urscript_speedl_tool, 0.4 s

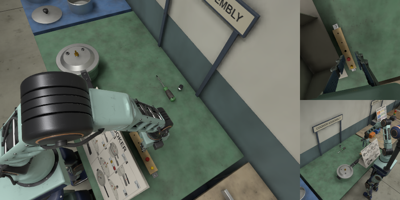R 83 811 233, -1 100 1, 92 1 40, 40. Base. Camera 1767, 9 86 50, 99 -10 0

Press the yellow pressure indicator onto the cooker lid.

speedl(in_tool([-0.167, -0.026, 0.062, 0.00, 0.00, -0.22]), a=5)
rq_move(181)
set_base([0.000, 0.000, 0.000])
